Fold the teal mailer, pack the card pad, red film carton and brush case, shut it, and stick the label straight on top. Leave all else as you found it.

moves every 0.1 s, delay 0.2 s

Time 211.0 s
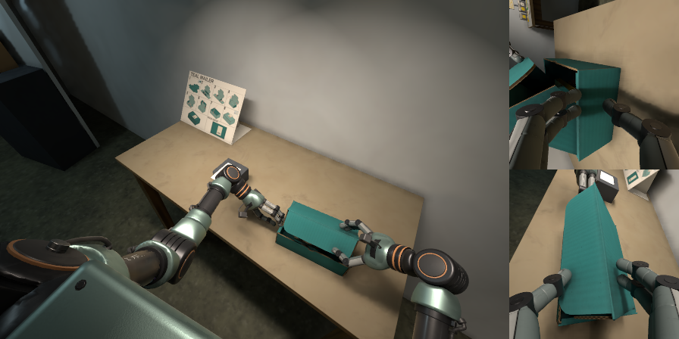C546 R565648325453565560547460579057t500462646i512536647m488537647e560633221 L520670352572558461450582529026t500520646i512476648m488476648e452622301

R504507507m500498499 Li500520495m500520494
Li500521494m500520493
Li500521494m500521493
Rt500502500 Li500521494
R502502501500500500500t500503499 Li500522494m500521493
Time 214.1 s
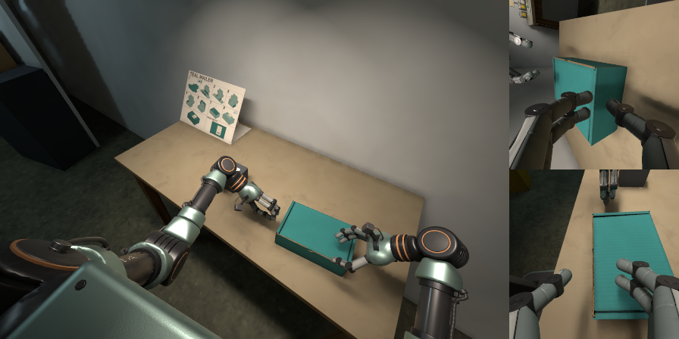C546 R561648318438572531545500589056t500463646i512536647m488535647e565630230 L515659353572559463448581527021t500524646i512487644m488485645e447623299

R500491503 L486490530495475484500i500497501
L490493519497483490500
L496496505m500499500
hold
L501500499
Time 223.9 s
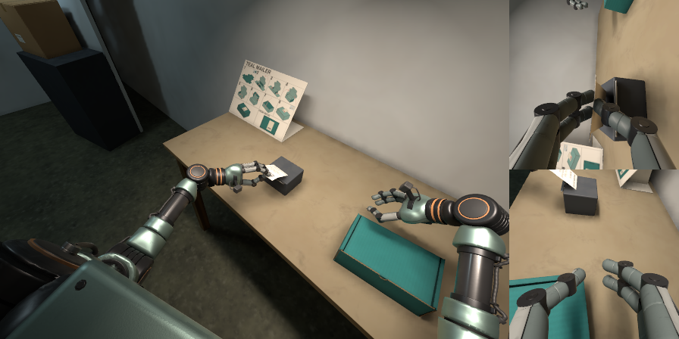C546 R594634347462568562571479567021t500480645i512518647m488518647e583620243 L509638381595518525485598485000t500506645i512494647m488493646e427623291

R532499518503511495500
R516500508501506497500
R503499501
hold
hold
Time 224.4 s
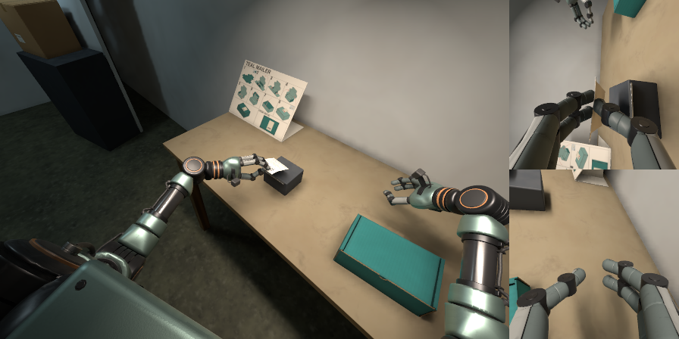C546 R611633359481566573581468550021t500480645i512518647m488518647e587616248 L509630380595518524485598485000t500506645i512494647m488493646e424622291

hold
hold
B497496502
B493489506
B487481511
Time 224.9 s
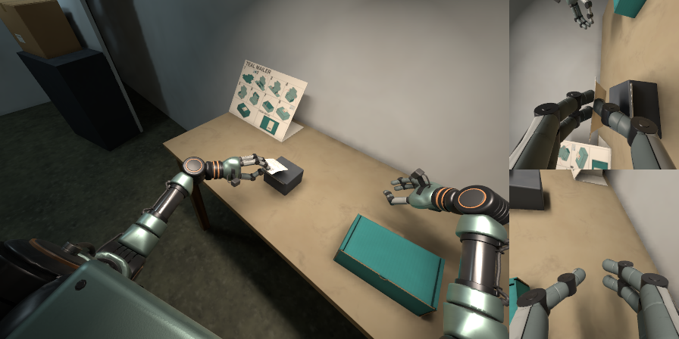C546 R611633359482566573581468550021t500480645i512518647m488518647e586616248 L509630380595518524486598485000t500506645i512494647m488493646e424622291

R502498495 B482473515
B477466519
B473459523
B470455525
Lt500489495i500510495 B467449528
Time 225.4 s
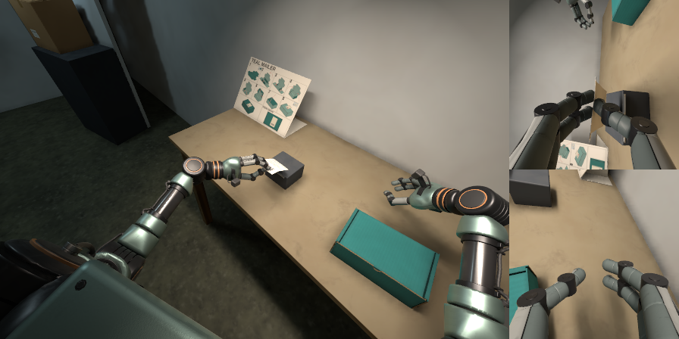C546 R611633358482566573581468550021t500480645i512518647m488518647e587616247 L509630379595518524486598485000t500506645i512494647m488493646e424622290

B465447530
B464444532
B462440533
B461439534
B461441533
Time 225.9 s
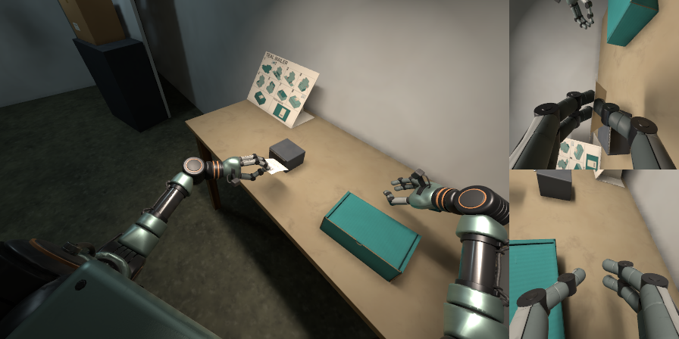C546 R611633359482566573581468550021t500480645i512518647m488518647e587616248 L509630380595518524486598485000t500506645i512494646m488493646e424622291

B463443532
B465446530
B467448530
L500499500 B470454526
B473459523
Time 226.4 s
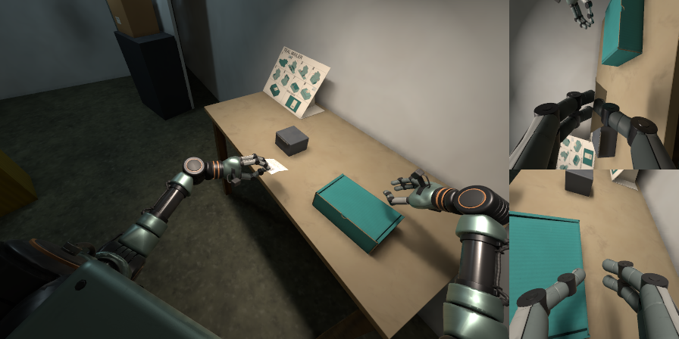C546 R611633359482566573581468550021t500480645i512518647m488518647e587616249 L509630381595518524486598485000t500506645i512494646m488493646e424622292

B477466519
B482472516
B486480512
B492488507
hold
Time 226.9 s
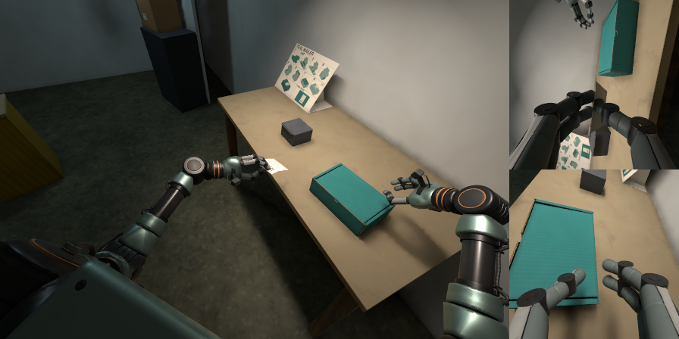C546 R611633359481566573581468550021t500480645i512518647m488518647e586616249 L509630381595518525486598485000t500506645i512494646m488493646e424622293

L498500500500500500500
hold
L499499499
hold
hold
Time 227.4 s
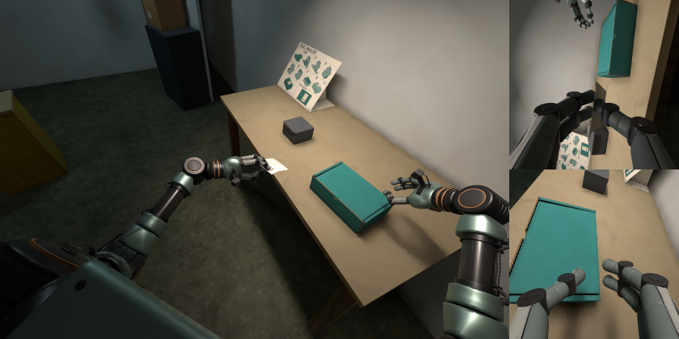C546 R611633359482566573581468550021t500480645i512518647m488518647e587616248 L509631380595518525485598485000t500506645i512494646m488493646e424622291

hold
hold
hold
hold
L503498498
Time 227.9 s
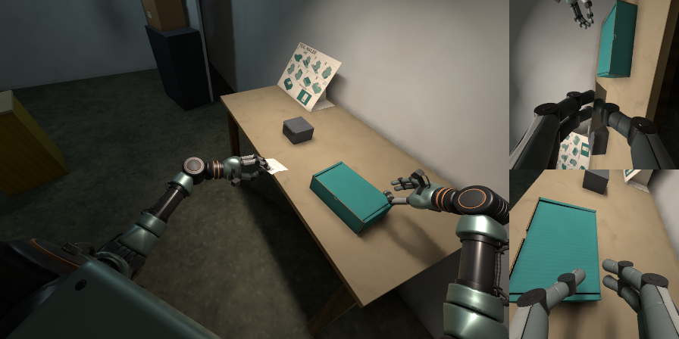C546 R611633359482566573581468550021t500480645i512518647m488518647e586616248 L509630380595518525485598485000t500506645i512494646m488493646e424622292

L521493494504502498500
L540487491507504497500
L552486491507504496500
L553489493505504496500
L554492494502503496500
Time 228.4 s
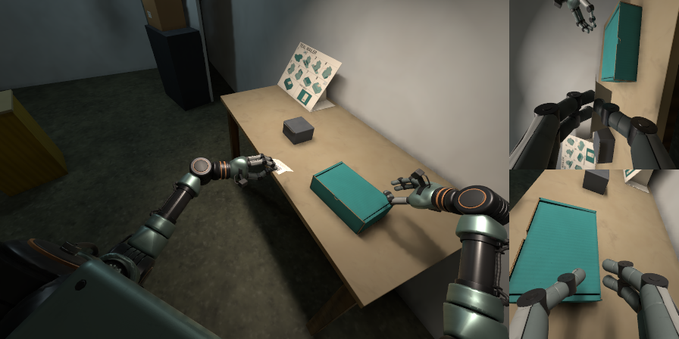C546 R611633359482566573581468550021t500480645i512518647m488518647e587616248 L518628379596514523488599490000t500506645i512494646m488493646e431624291

L553495495500502497500
L553498494498501497500
L553501494496501497500
L552502492495502499500
L552503490495504502500
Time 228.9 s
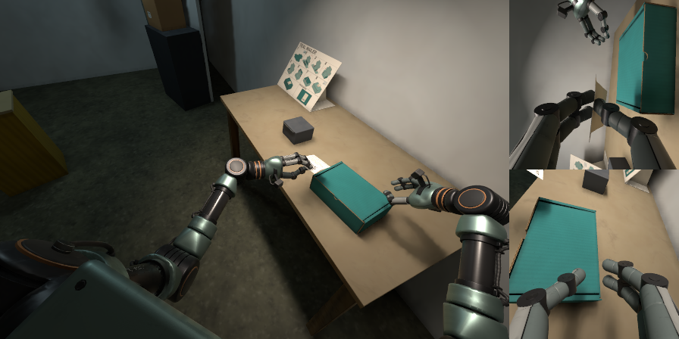C546 R611633359482566573581468550021t500480645i512518647m488518647e586616248 L546625376598507518494600494000t500506645i512494646m488493646e456626292

L550504487496506505500
L548506484497508507500
L541510482498509509500
L532514483499509509500
L516521490500505506500
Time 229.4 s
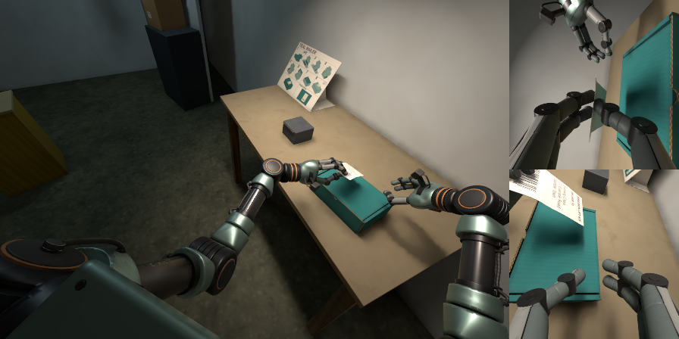C546 R611633359482566573581468550021t500480645i512518647m488518647e586616248 L573627370599512509489599487000t500506645i512494646m488493646e477619295

L504525496500502503500
L496523499499500502500
L495518499498500504500
L497511498496500507500
L498505498494500511500
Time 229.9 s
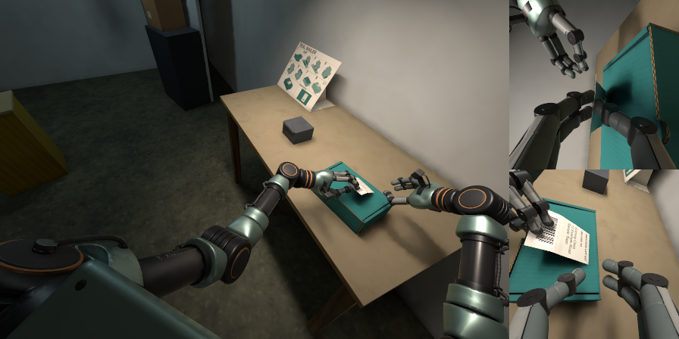C546 R611633359482566573581468550021t500480645i512518647m488518647e586616248 L582639366598522501478597487000t500506645i512494646m488493646e483614298

L498502498492500513500
L498500499492500513500
L499499499495500508500
hold
hold
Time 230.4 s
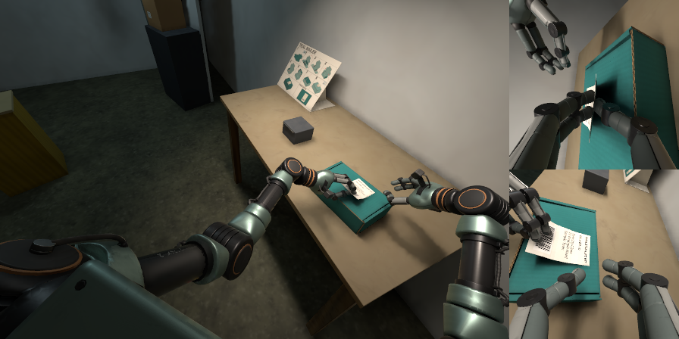C546 R611633359482566573581468550021t500480645i512518647m488518647e586616248 L581643365592540497461589476000t500506645i512494646m488493646e485612300

hold
R490504514 L499499499500499500500
R481509529 L499499499499498499500
R477514534 L499499499498498498500
R481517529 L498500500498498499500
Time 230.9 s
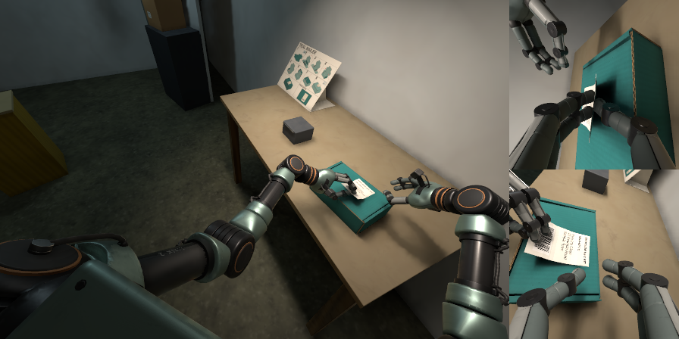C546 R609634361481566573581468550021t500480645i512518647m488518647e585616250 L581643366591542497458587475000t500506645i512494646m488493646e485612300

R486518521 L499499499499498499500
R492515512 L500498498499498499500
R496512504 L500498498499499499500
R498508500 L499499498
Lt500490495m500510495
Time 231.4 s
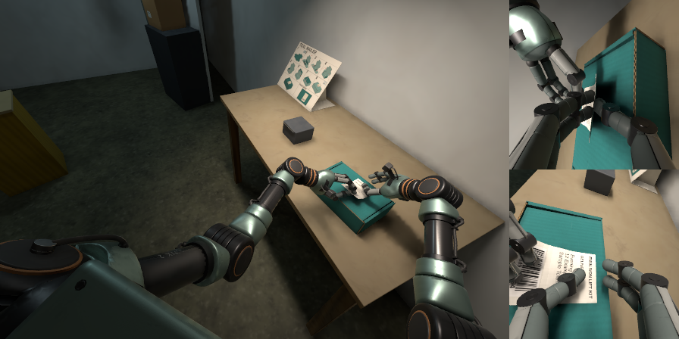C546 R601643374481566573581468550021t500480645i512518647m488518647e579611259 L581643365592540499461587470000t500506645i512494646m488493646e485613298

hold
R499499499
hold
hold
hold
hold
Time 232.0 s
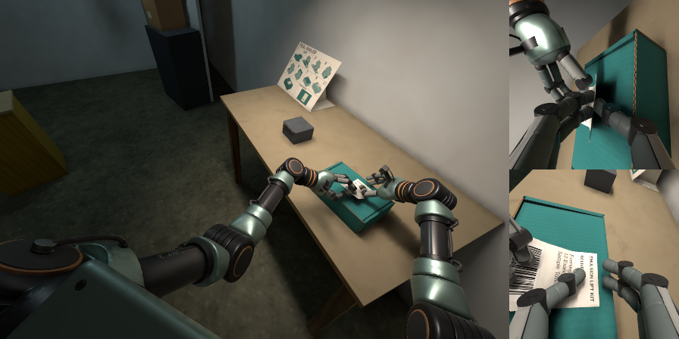C546 R601646375481566573581468550021t500481645i512518647m488518647e578611259 L581644365592540499462587470000t500506645i512494646m488493646e485613298

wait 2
R498502499
R498505499500501500500
R499508499
R499509499
R500509498t500496502
R500508498t500494503
Rt500492503
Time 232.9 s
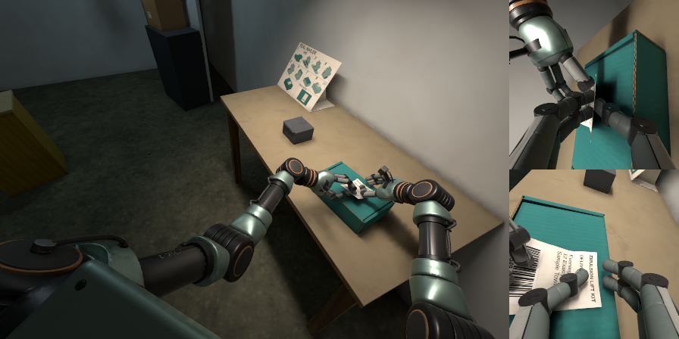C546 R601647376482565574581468549016t500485644i512518647m488518647e579611260 L581643365592540499462587470000t500506645i512494646m488494646e485613299

Rt500491503
Rt500490503
Rt500489504
Rt500488504 Lt500492496i500508496m500507497
Rt500488504 L499498500t500497499i500503499m500502499
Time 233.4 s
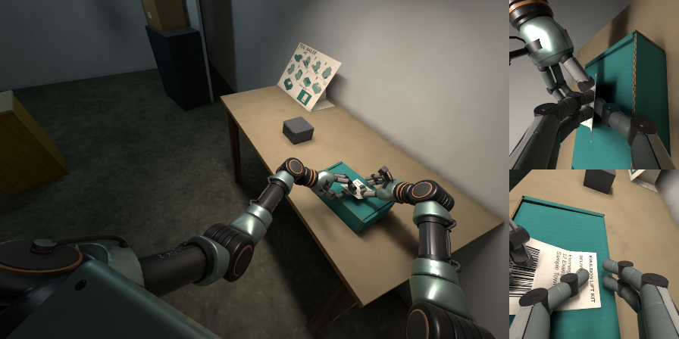C546 R601647376482565574581468548016t500485644i512518647m488518647e579611260 L582643366592540499462587470000t500506645i512494646m488494646e485613299

Rt500487504 L498496499t500501500i500499500m500499500
Rt500487504 L497496498t500502500i500498500m500498500
Rt500486504 L494497496500501500500t500503499i500496500m500496500
L491498494t500503499i500495500m500495500
Rt500487504 L487498492t500509499i500490500m500491500
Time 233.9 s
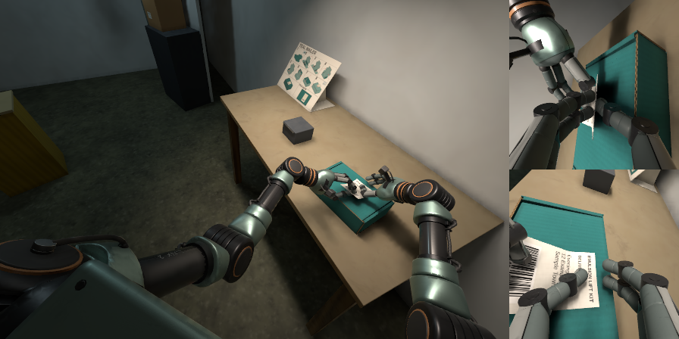C546 R601646376482565574581468548018t500483644i512518647m488518647e579611260 L581643366592540499462587470000t500509646i512494646m488493646e485614299

Rt500489503 L487498492t500509499i500491500
L487499492t500507498m500494500
L486499493t500504498
Rt500491502 L482498494499500501500
Rt500492502 L475493500498500503500t500500499
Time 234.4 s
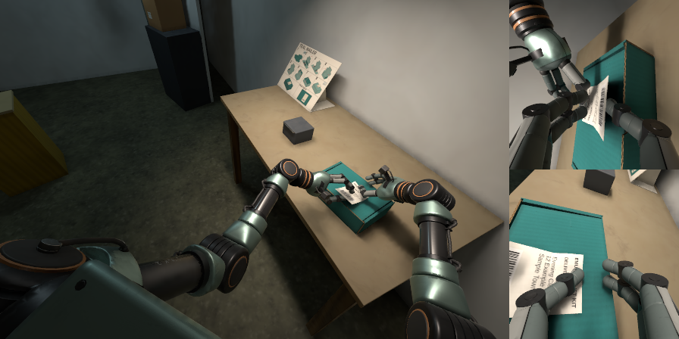C546 R601646376481565574581468548023t500479646i512518647m488518647e579611260 L576642362592540499462588471021t500522646i512483646m488484646e482618295

L471488508497501504500t500499500
Rt500492502 L469483518497501504500t500498500
L469480525497500504500t500497501
L471478530497500504500t500497501
Rt500493503 L475479530497501504500
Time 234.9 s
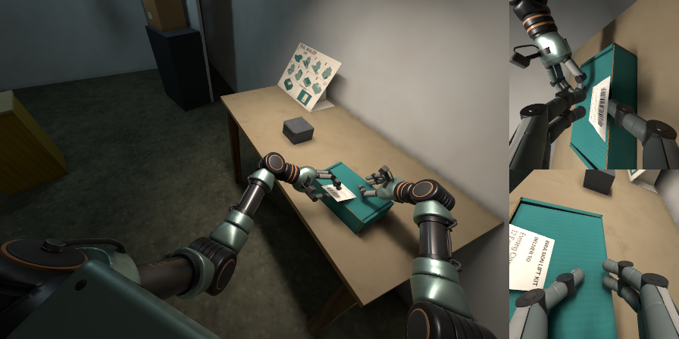C546 R601646376482565574581468548022t500479645i512518647m488518647e579611261 L563637365590544497457585468023t500522644i512482646m488482646e475620296

L485486520t500498501
L495495508
Rt500493502
Rt500493502
hold
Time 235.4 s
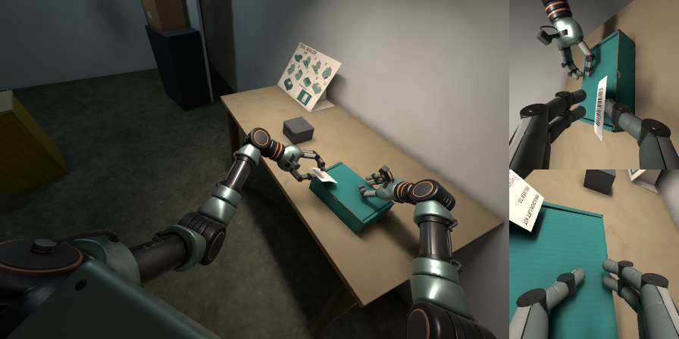C546 R601646376482565574581468549021t500480646i512518647m488518647e579611260 L553629376587548494453581465019t500519646i512482646m488482646e469615308

hold
Rt500494502 L502501500
L503502501
hold
Lt500501499
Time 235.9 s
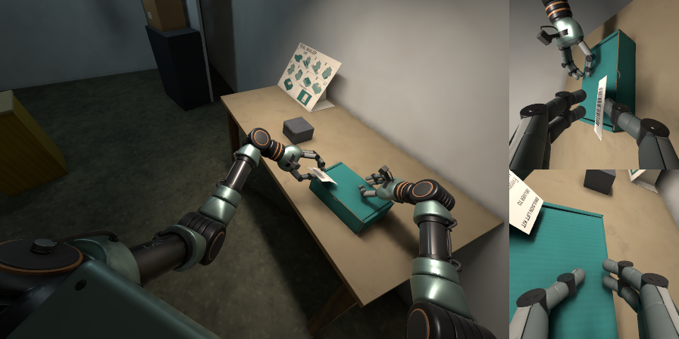C546 R601646376481565574581468549021t500480645i512518647m488518647e579611260 L553629376587548495453581465019t500518646i512482646m488482646e469615308

Rt500494502
hold
Rt500495502 Lt500501500
Rt500492502i500502500m500502500
R501502498t500482501i500511500m500511500
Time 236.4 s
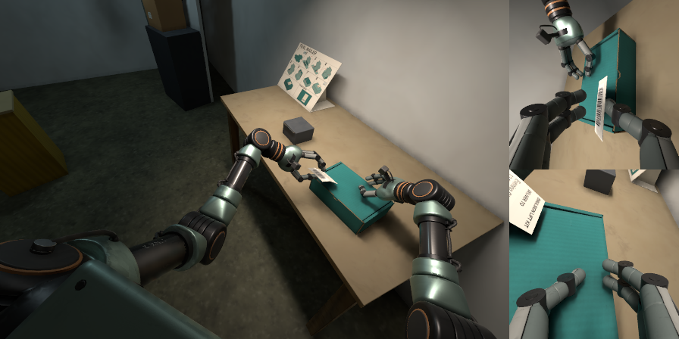C546 R601646376481565574581468549021t500480645i512518647m488518647e579611260 L553630376587548495453581465020t500519645i512482646m488482646e470614308

R501492498t500471500i500519500m500519500 L501499499
R500484498499501500500t500464499i500525500m500525500 L509495495501499501500
R498481498499502500500t500456494i500528500m500528500 L518490489501498501500
R501483497498505501500t500474498i500528500m500528500 L523489486501497501500
R505488496497509503500t500484500i500525499m500525499 L526493486t500500501
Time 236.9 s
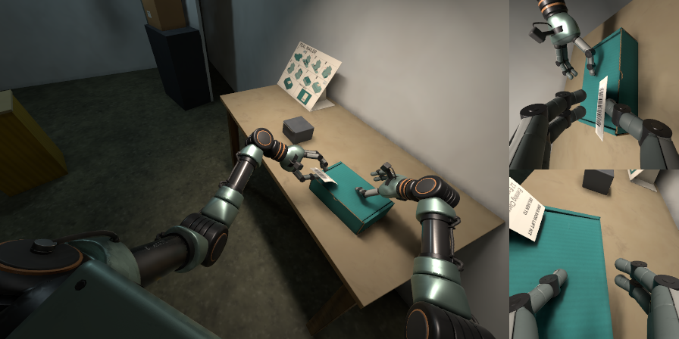C546 R601642375482566573582469548070t500451646i512538647m488538647e578611259 L555629374587549496453581465020t500520645i512482646m488482646e470614306

R511493495495511504500t500497502 L529497487501499500500
R516496494495512504500m500509499 L530500488
R520496492496511503500 L530500490t500499500
R520497491496510503500 L530499492
R520497490497509502500i500501500 L527501494
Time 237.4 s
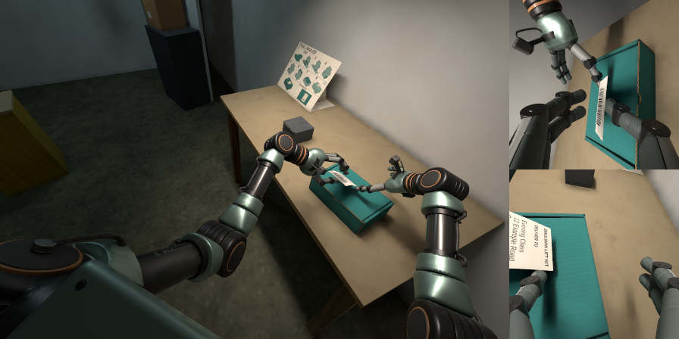C546 R606638373491571570591477535120t500430645i512567646m488567647e579610260 L570627368587550498453581465020t500520646i512482646m488482646e481614301

R520498491497507502500 L523504497
R520498491498507502500t500501500 L519508500
R521498492498507502500 L513513501
R520499491498506501500 L505514500
R520498491498506501500 L498513498
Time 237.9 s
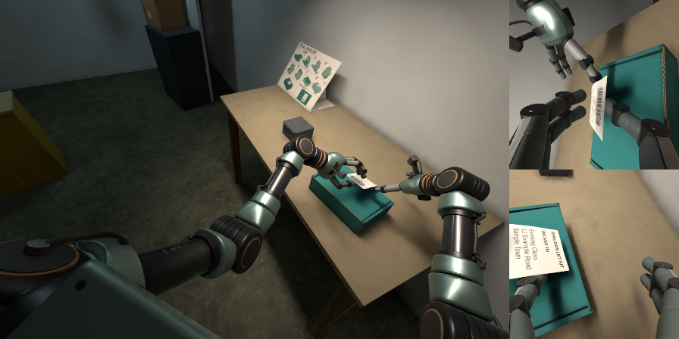C546 R618637368498574567596482522120t500431645i512568646m488568646e583609259 L583630367587550498453581465020t500519646i512482646m488482646e489609301

R514499493 L494512497
L493511496
R499499499500500500500 L494510496t500500499
L495509497
L495510497
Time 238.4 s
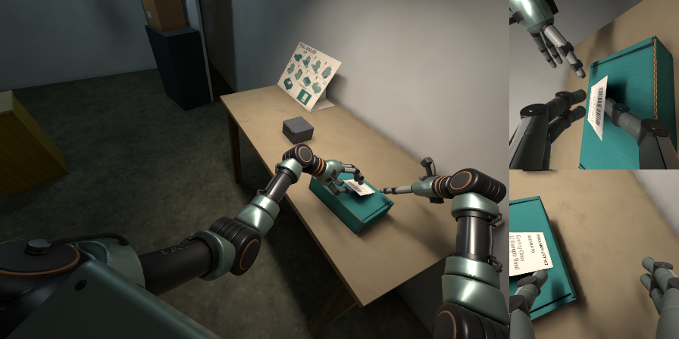C546 R625637366501576566597484516120t500431645i512568646m488568646e587608258 L583637367587550498453581465020t500519646i512482646m488482646e488609301

L496510497
L497509497
L497507498
L497505498
hold
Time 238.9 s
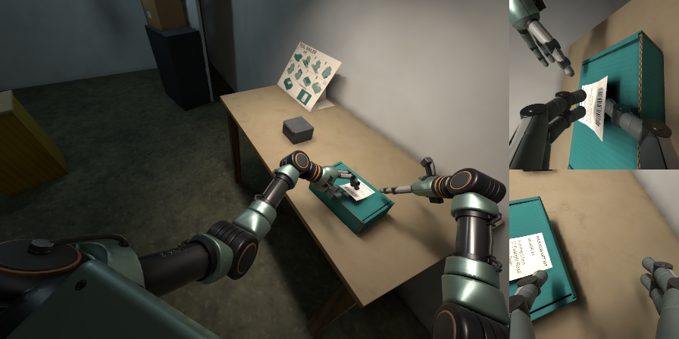C546 R625637366501576565597484516120t500431645i512568646m488568646e587608258 L581643366587550498453581465020t500519645i512482646m488482646e487611299

hold
hold
Lt500500501
hold
hold
hold
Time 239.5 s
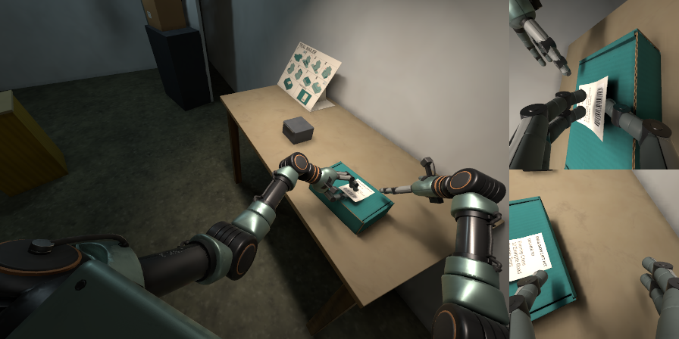C546 R625637366501576565597484516120t500431645i512568646m488568646e587608258 L581644365587550498453581465020t500519645i512482646m488482646e486612299

hold
hold
hold
L498498498
L498497498
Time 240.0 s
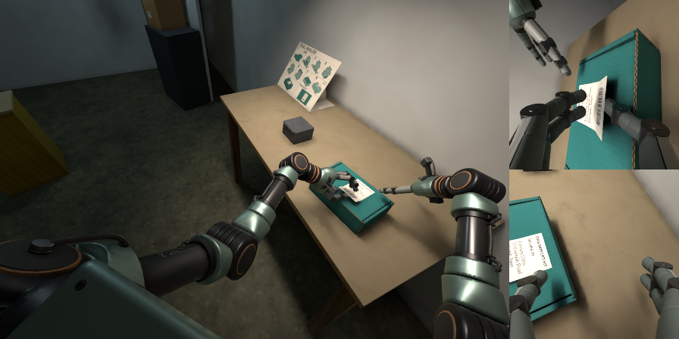C546 R625637366501576565597484516120t500431645i512568646m488568646e587608258 L581644365587550498453581465019t500519646i512482646m488482646e486612299

L498498498
hold
hold
R492499508
R485501517 Lt500500499
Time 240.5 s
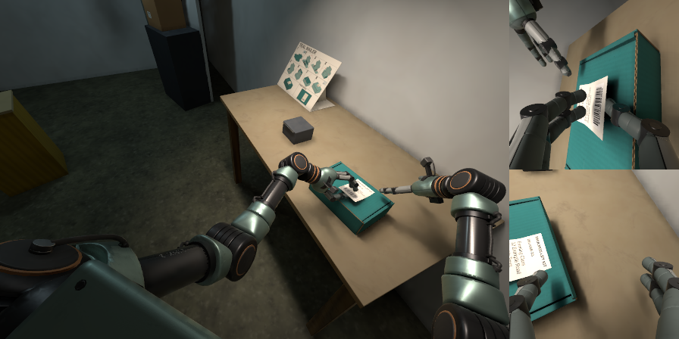C546 R625637366501576565597484516120t500431645i512568646m488568646e587608258 L580643365587550498453581465020t500519646i512482646m488482646e486612299

R481503522
R483506519 Lt500501499
R487508516
R491511511
R495510505
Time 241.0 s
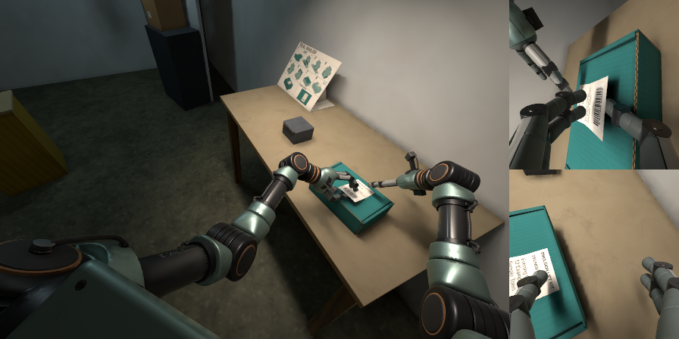C546 R618640375501576565597484516120t500431645i512568646m488568646e584604264 L580643365587550498453581465020t500519645i512482646m488482646e486612298

R498508501
R499507499
R499507498 Lt500499500
R499509498 Lt500499501
R499511498t500500501
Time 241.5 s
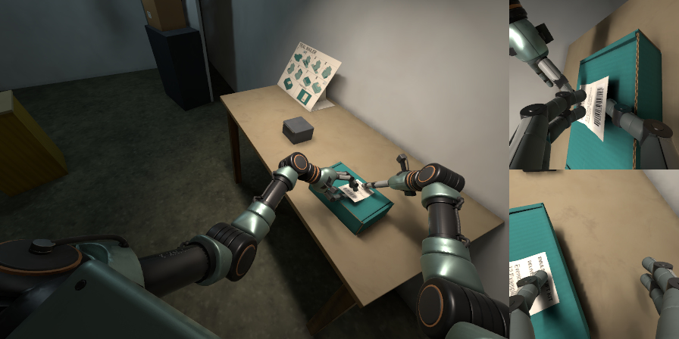C546 R616645378501575566597485516120t500431645i512568646m488568646e582601266 L580643365587550499453581465020t500520645i512482646m488482646e486612299

R499512498
hold
hold
hold
hold
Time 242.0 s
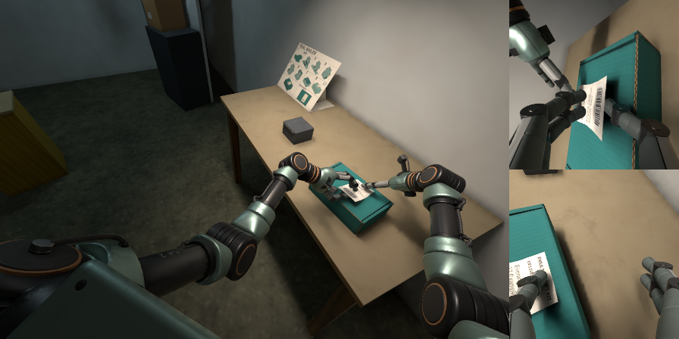C546 R617645379499575566598487516121t500431645i512568646m488568646e584600268 L581643366587550499453581465019t500519646i512482646m488482646e487612300

hold
R498505498
R498500498
R498495498
R499491496
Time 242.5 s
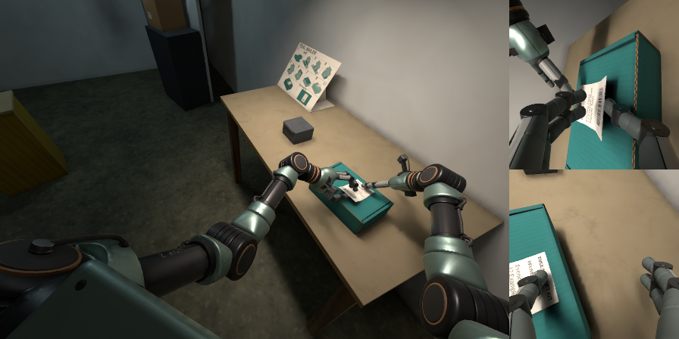C546 R617645378499575566598487516120t500431646i512568646m488568646e584600267 L581643366587550498453581465020t500519646i512482646m488482646e487612299

R501491486
R504495476 Lt500500499
R503503480
R501508492500501500500
R499511499
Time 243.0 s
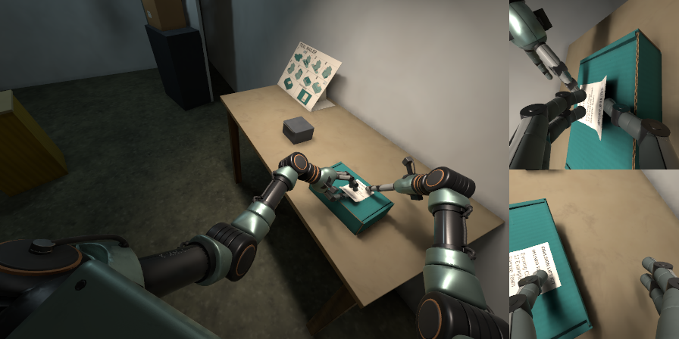C546 R618643371501576565597484516120t500431646i512568646m488568646e583606262 L580643365587550498453581465019t500519645i512482646m488482646e486612298

R499510501500500500500
R499510499
R499510499t500501500
hold
hold
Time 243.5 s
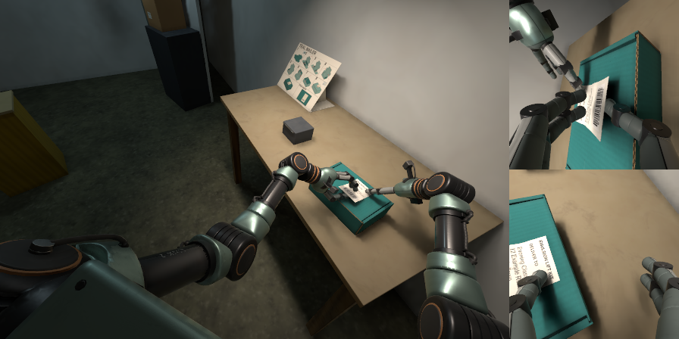C546 R618645372500575566598486516121t500430646i512568646m488568646e583607262 L581643366587550499453581465020t500519645i512482646m488482646e487612300

hold
R499507499 Lt500501501
R499498499
R499489499499501498500
R500488498499506502500
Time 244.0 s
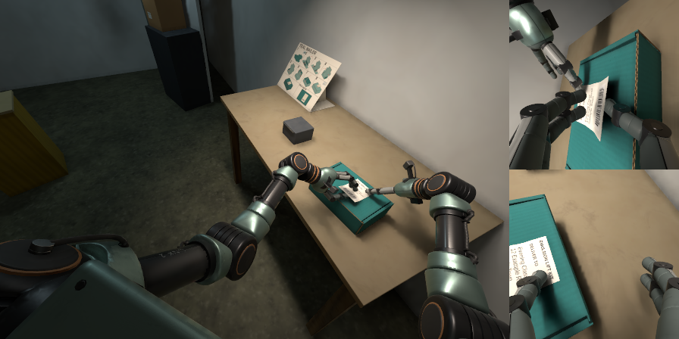C546 R618645372499575566598487516121t500430645i512568646m488568646e584607262 L581643366587550498453581465020t500520645i512482646m488482646e487612300

R501493495498512506500 Lt500499500
R501500493497515509500
R501501494497515510500
R502502495497515510500
R502502495497516510500
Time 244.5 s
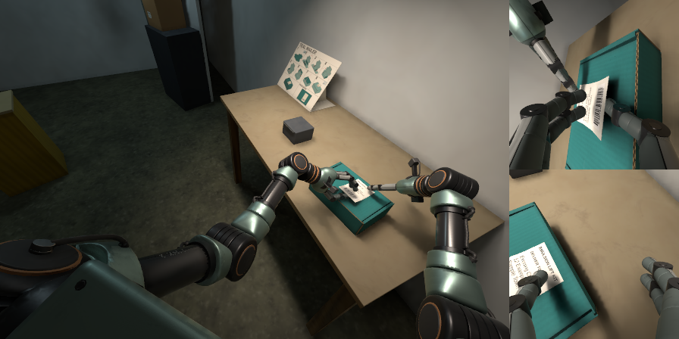C546 R619643369503578562600497499120t500431646i512568646m488568646e583607261 L580643365587550498453581465020t500519646i512482646m488482646e486612299

R501502495498516509500
R501501495498515509500
R502502494498515509500
R502501494498515509500
R501501496498510506500 Lt500500499
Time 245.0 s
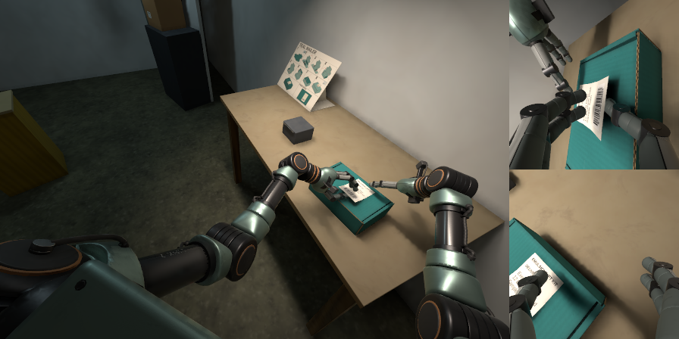C546 R620645367506582557595514471120t500431646i512568646m488568646e582607262 L580643365587550498453581465020t500519646i512482646m488482646e486612299

hold
R499499499
hold
Rt500499500
Rt500494498i500506499m500506499
Rt500483493i500517494m500517494
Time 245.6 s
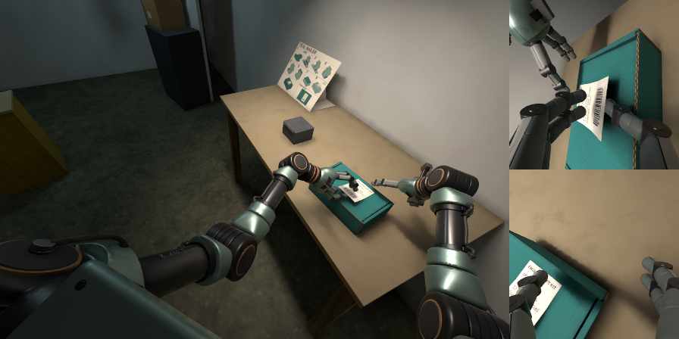C546 R621646366507583555590519460120t500431646i512568646m488568646e583606262 L580643365587550498453581465020t500519645i512482646m488482646e486612299

Rt500474486i500527487m500527487 Lt500500501
Rt500472482i500528484m500528484
Ri500520487m500520487
Rt500490491
hold
